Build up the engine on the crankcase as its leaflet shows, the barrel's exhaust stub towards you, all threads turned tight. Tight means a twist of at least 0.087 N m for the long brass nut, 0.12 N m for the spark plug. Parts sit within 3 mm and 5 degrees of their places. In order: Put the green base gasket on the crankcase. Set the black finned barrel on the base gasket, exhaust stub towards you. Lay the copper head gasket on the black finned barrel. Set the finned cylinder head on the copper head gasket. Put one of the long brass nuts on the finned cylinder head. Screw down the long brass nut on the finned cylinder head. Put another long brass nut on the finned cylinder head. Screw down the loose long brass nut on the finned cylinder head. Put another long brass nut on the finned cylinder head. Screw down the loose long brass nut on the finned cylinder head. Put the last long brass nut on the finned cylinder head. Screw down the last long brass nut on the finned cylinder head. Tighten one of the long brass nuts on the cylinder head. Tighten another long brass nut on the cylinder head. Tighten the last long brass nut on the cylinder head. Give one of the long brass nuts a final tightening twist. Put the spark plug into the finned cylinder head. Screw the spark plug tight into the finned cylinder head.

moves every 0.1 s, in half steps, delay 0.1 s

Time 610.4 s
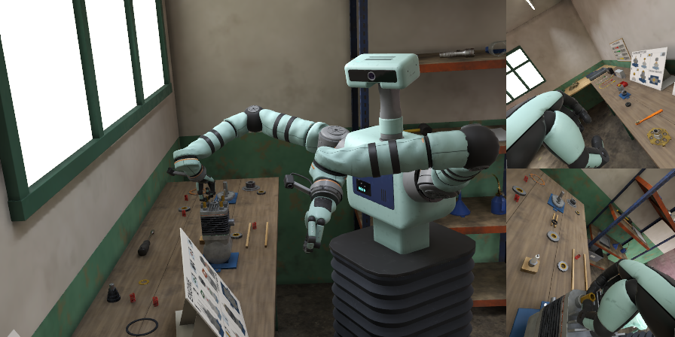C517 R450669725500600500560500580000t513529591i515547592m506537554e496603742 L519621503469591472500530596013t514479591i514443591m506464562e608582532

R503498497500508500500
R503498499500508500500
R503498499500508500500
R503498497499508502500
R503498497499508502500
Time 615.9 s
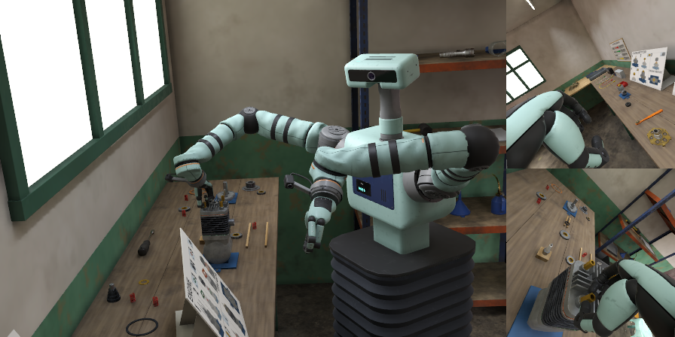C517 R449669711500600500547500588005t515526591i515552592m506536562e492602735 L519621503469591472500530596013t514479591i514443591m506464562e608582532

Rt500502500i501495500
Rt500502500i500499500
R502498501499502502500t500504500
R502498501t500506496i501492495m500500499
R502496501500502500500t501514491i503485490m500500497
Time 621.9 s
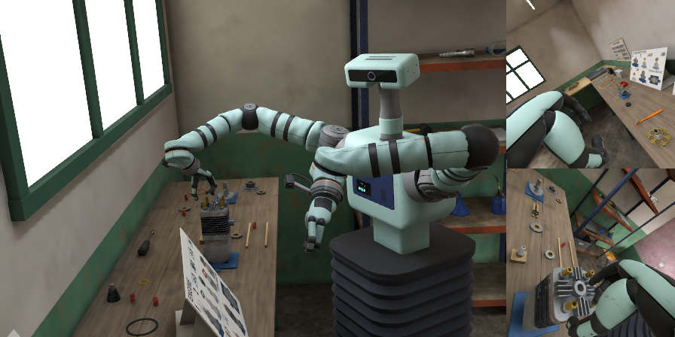C517 R449659711500600500574500568051t515503604i516581606m504553597e492599732 L519621503469591472500530596013t514479591i514443591m506464562e608582532

Ri503505499m502524503
Rm501512499
hold
hold
R502496505500496500500t500504501i501495500m500495500
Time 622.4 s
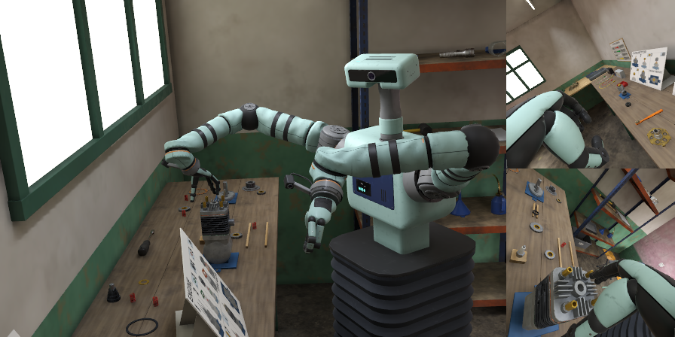C517 R449659711500600500574500568081t513489603i519588605m505589605e492599732 L519621503469591472500530596013t514479591i514443591m506464562e608582532

R502494512500488500500t500510501i501490500m500488500
R499490522500480500500t500513501i501489500m500487500
R498488530500472500500t500513500i500493499m500488500
R498488534500466500500t500512500i500492499m500488500
R499490537500464500500t500512500i500489500m500489500
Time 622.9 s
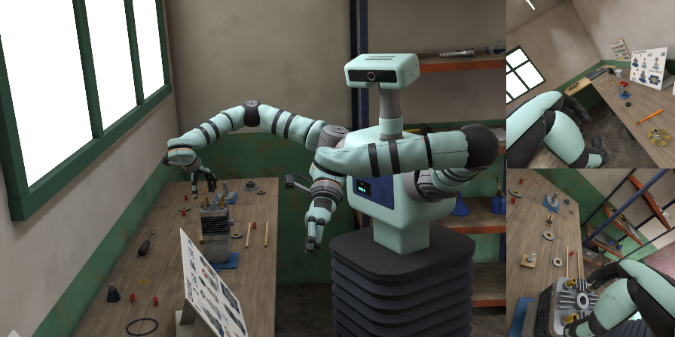C517 R449657716500600500560500580059t513503604i520576605m505575605e494597735 L519621503469591472500530596013t514479591i514443591m506464562e608582532

R498492540500464500500t500510500i500494500m500495500e516500529
R497494542500466500500t500502500i500499500
R497496542500466500500t500502500i500497500m500498500
R499496543502464501500t501511498i499492499m500493499
R498498545502464501500t500501500i500498500m500498500
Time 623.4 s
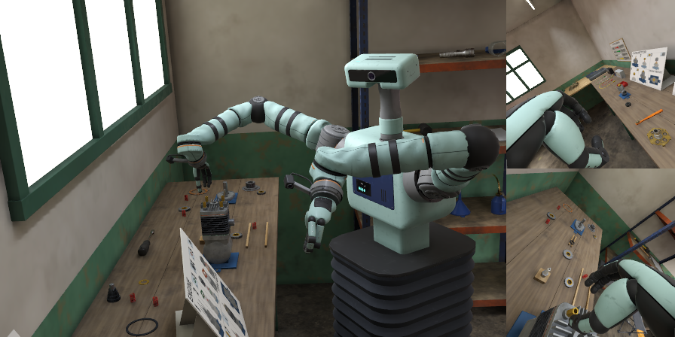C517 R447656728500600500529500596042t513512605i520567605m505566605e500595744 L519621503469591472500530596013t514479591i514443591m506464562e608582532

R498502545500466500500t500507500i500497500m500496500
R498506545500466500500t500496501i500502501m500502501
R497508547499466502500t500497500
R497510547500466500500i500501500m500502500
R497514547500464500500
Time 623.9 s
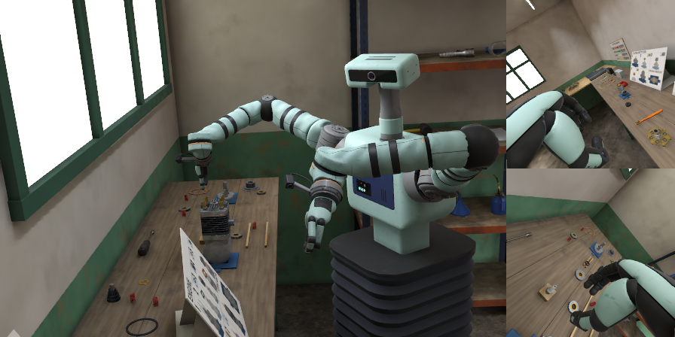C517 R446659740500600500496500600037t513515604i520565606m505564605e508596754 L519621503469591472500530596013t514479591i514443591m506464562e608582532

R497518547499464502500
R497522547499464502500
R498526545500466500500
R498530545500466500500
R498534545499464502500
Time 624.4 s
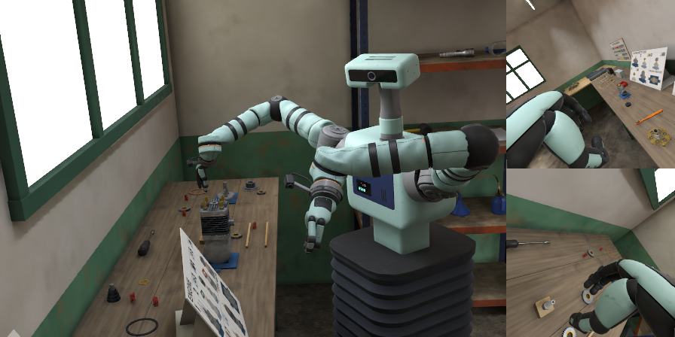C517 R444666753501600500462500592039t513514604i520565605m505565605e517599762 L519621503469591472500530596013t514479591i514443591m506464562e608582532

R499538543499464502500
R497544542499464502500
R498550540500464500500
R498556540500466500500
R499560539499466502500
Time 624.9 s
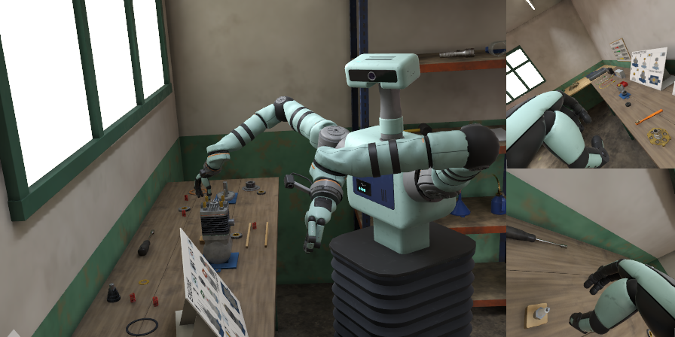C517 R443679765501600500432500574039t513514604i520565605m505565605e523600766 L519621503469591472500530596013t514479591i514443591m506464562e608582532

R500562535499466502500
R499560532499468502500
R499546523499478502500
R501528513499486502500
R502512505
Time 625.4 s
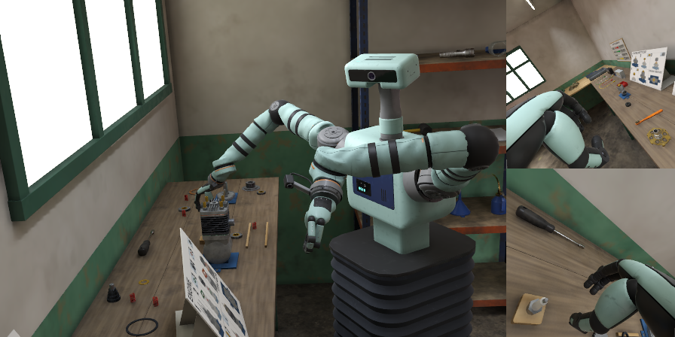C517 R442695774500600500415500553039t513514604i520565605m505565605e519603765 L519621503469591472500530596013t514479591i514443591m506464562e608582532

R504500502
hold
hold
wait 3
R501496498
hold
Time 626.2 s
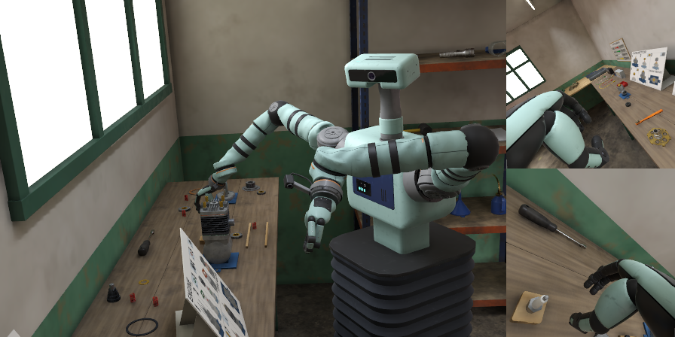C517 R442696774500600500414500551039t513514604i520565605m505565605e519604765 L519621503469591472500530596013t514479591i514443591m506464562e608582532

hold
hold
R501502487500502500500
R500510474500504500500
R499520461500504500500
R499528452500506500500
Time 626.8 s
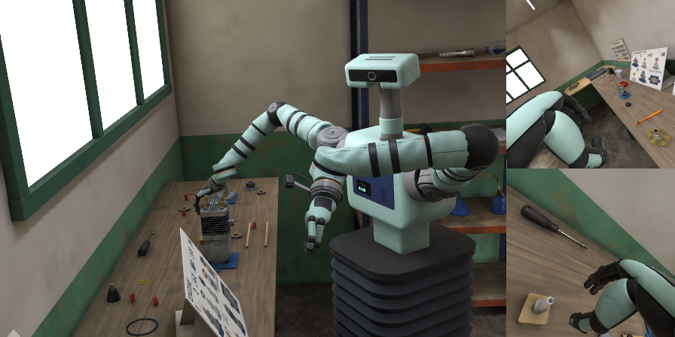C517 R441697771500600500415500553039t513514604i520565605m505565605e517604764 L519621503469591472500530595013t514479591i514443591m506464562e608582532

R499538462
R500550480500502500500
R501550492
R503542497
R504530500
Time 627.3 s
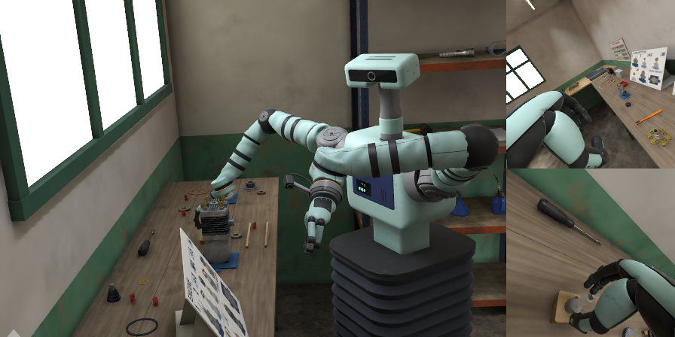C517 R441709763500600500417500555039t513514604i520565605m505565605e509610759 L519621503469591472500530596013t514479591i514443591m506464562e608582532

R504516502
R502504501
hold
hold
Rt500503500i500497500m500497500
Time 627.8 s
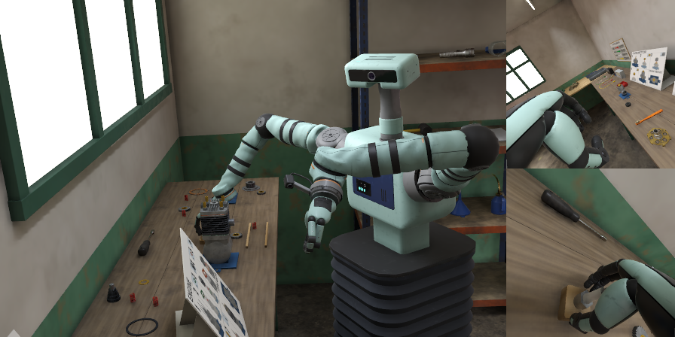C517 R441715763500600500417500555039t513514604i520565605m505565605e507613758 L519621503469591472500530596013t514479591i514443591m506464562e608582532

Rt500509500i500491500m500492500
Rt500512500i500488500m500488500
Rt500503500i500499500m500499500
Rt501511497i499495498m500495498
R503498499t502518494i499492497m500492496
Rt502526490i498486496m499486495
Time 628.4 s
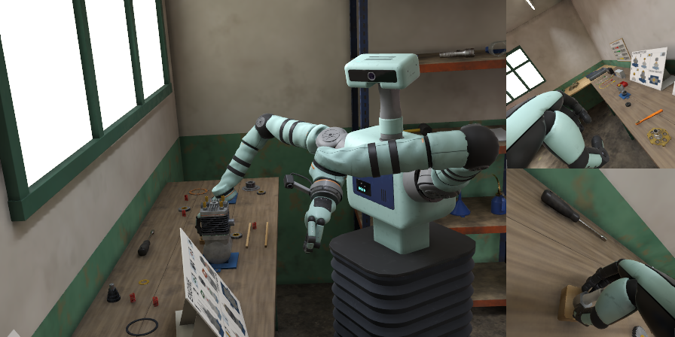C517 R441715763500600500417500555022t513523604i520557605m505558605e507613758 L519621503469591472500530596013t514479591i514443591m506464562e608582532

R503496499t502522492
hold
Rm500490496
Rt501514495i500491498m501494498
Ri500492498
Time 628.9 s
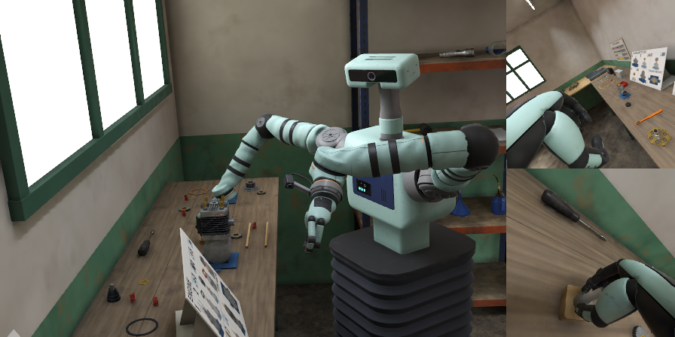C517 R441715763500600500417500555015t513527603i519555605m504554604e507613758 L519621503469591472500530596013t514479591i514443591m506464562e608582532

hold
hold
R503492499
R503486499
R501476503
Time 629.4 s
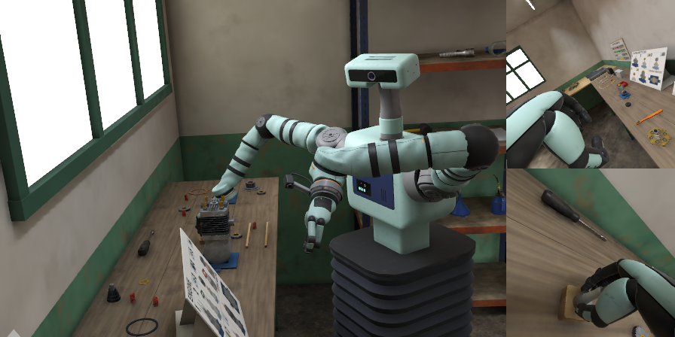C517 R441714763500600500417500555015t513527603i521555605m506555605e507613758 L519621503469591472500530596013t514479591i514443591m506464562e608582532

R499464506
R499456513
R499446517
R501430509500502500500
R503416497
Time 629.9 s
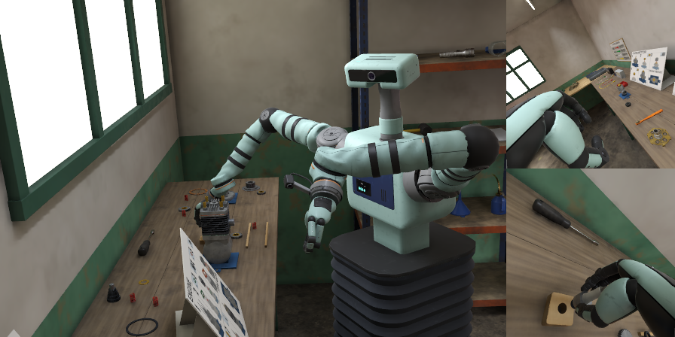C517 R440705766500600500417500555015t513527603i521555605m506555605e511608761 L519621503469591472500530596013t514479591i514443591m506464562e608582532

R509408484t502515495i498491497m499492497
R511402474500502500500t503517493i498489496m499491496
R513402471t503520492i498488496m499490496
R514404467t503521491i498488496
R517406461500502500500t503522491i497486496m500489496
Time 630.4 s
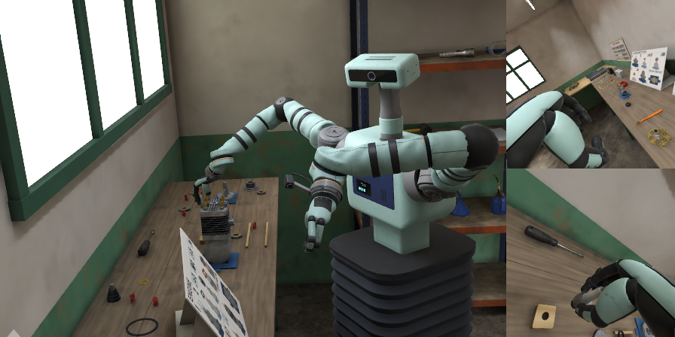C517 R442680762500600500418500557014t513528603i520555605m505554604e525600767 L519621503469591472500530595013t514479591i514443591m506464562e608582532

R516408457
R519414451501502498500
R524418445501504498500e507500503
R526426435500504500500t503521492m500491496e498500499
R529438428500504500500t503519493i499487496e489498495
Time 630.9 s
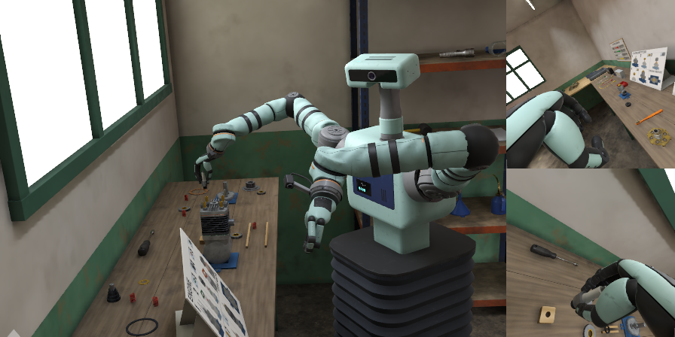C517 R447656749500600500419500558014t513528603i519555605m505553605e532599770 L519621503469591472500530596013t514479591i514443591m506464562e608582532

R532458420t503518494i499488496m500492497
R533478414500504500500t503517494m500493497
R531504418t503516494i498489496
R530522426498504499500t502514495i498490497m500494498
R523524447498504499500t502513496i498491497m500495498
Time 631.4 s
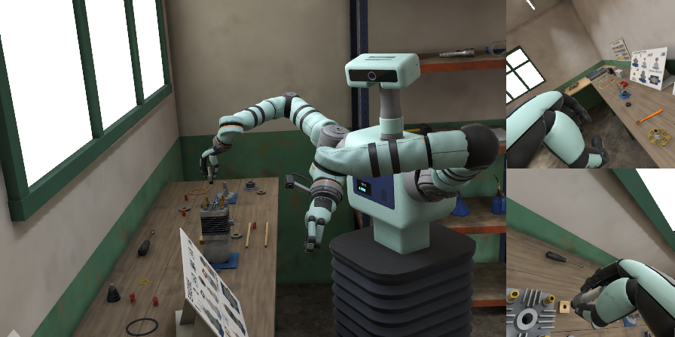C517 R455648727499600501421499561014t513527604i521554605m505553605e526597767 L519621503469591472500530596013t514479591i514443591m506464562e608582532

R513518469
R508508486t502511496i498492497m501496498
Rt502509497i498493498m501497499
Rt502510497
R502498501t502513496i499492498m500496498
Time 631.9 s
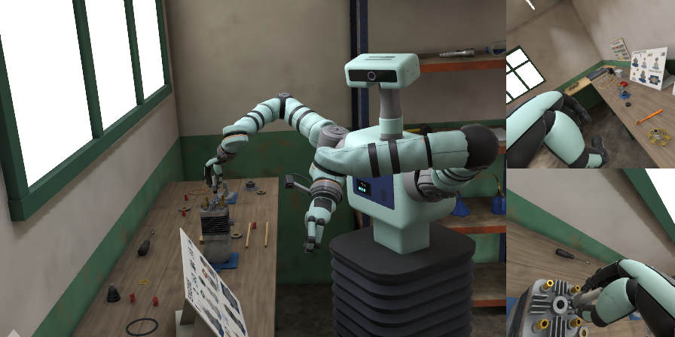C517 R458652719500600500422500562015t513526604i520554605m505553605e521597765 L519621503469591472500530596013t514479591i514443591m506464562e608582532

Rt502515495i499491497m500494498
R501504498
R499512497501500503500
R495520496
R496526494501498503500
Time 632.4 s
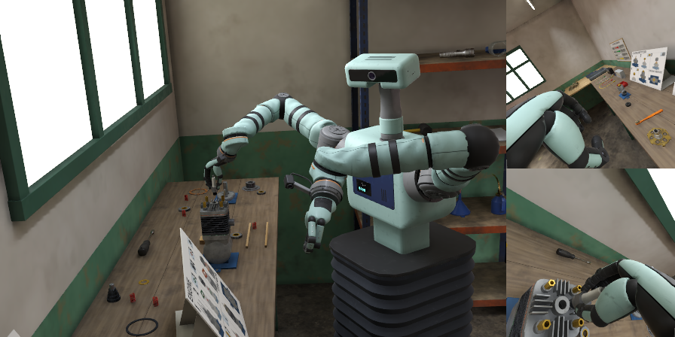C517 R458654719499600500422499562015t514527604i520554605m506553605e521597764 L519621503469591472500530596013t514479591i514443591m506464562e608582532

R497524497501498503500
R499516497501500503500
R503512499
R504508502t502513496m500495498
R502506501
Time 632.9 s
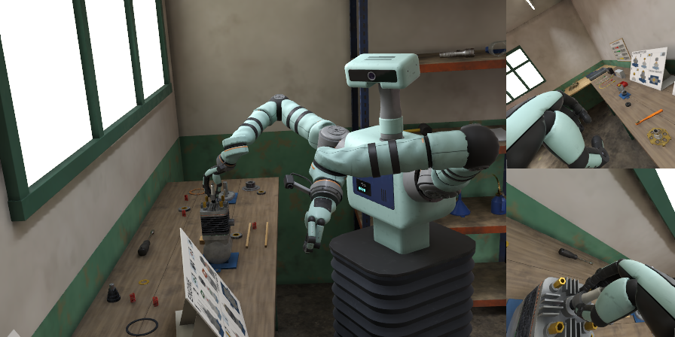C517 R457661718497600501421497562014t513527604i520554605m506553605e518598763 L519621503469591472500530596013t514479591i514443591m506464562e608582532

R502510501t502516495i498490497m499494497
R502512501t502518494i498489497m499493497
R500512500t503521492i498487496m499491496
Rt504522491i498486495m500490496
hold
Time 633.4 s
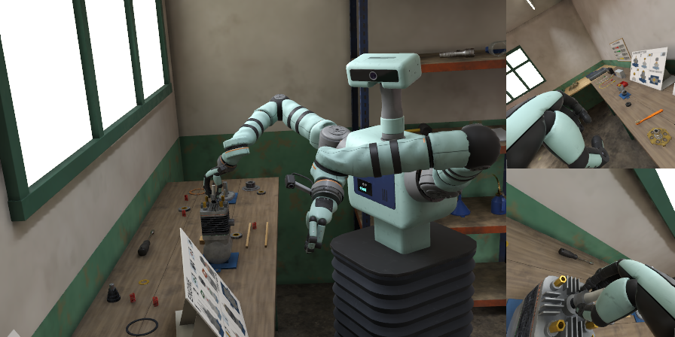C517 R457661718497600501421497562014t512528603i520555605m505553604e518598763 L520621503469591472500530596013t514479591i514443591m506464562e608582532

hold
R502504501
R501498503
R503488503
R505476504t504520492i498486496m500491497
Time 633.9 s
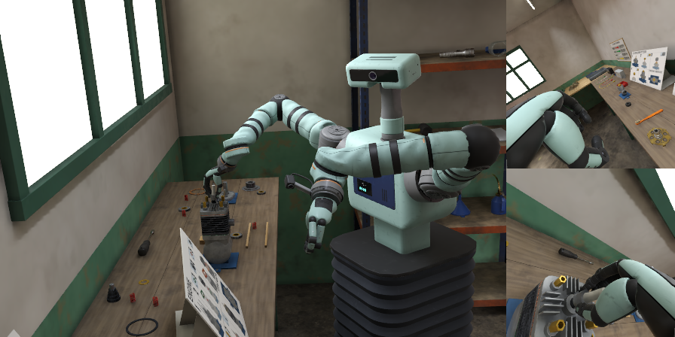C517 R457661718497600501421497562013t513528604i520555605m505553604e518598763 L520621503469591472500530596013t514479591i514443591m506464562e608582532

R507474505t503517493i498488496m500493497
R507480505t502512496i498491497m500496498
R506486502t501511496m500497498
Rt501511497i499492498m500497499
hold
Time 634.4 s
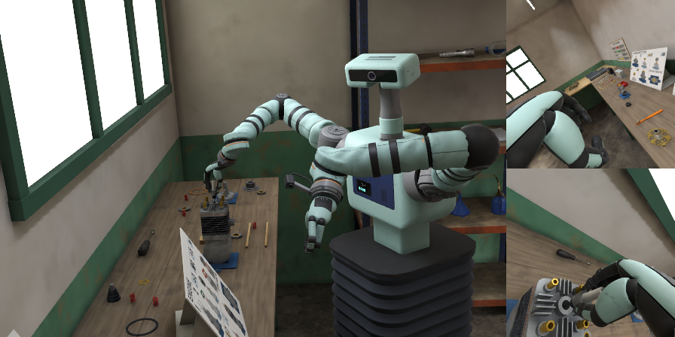C517 R458657719497600501421497562015t514527604i519555605m505553604e520598764 L520621503469591472500530596013t514479591i514443591m506464562e608582532

Rt501514495i499490497m500495498
Rt501515495
Rt501514495m500495498
R502500501i499491497
R498506499498500499500
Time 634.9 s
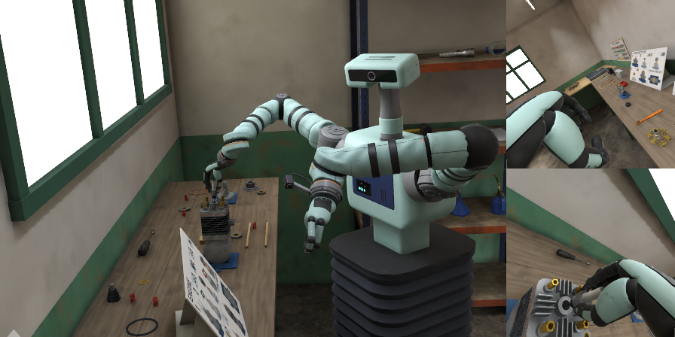C517 R457657719497600501421497562014t513527604i520555605m505553604e520598764 L519621503469591472500530596013t514479591i514443591m506464562e608582532

R496510498499498497500
R498510499499498497500
R500510500
R502508501
R503508499
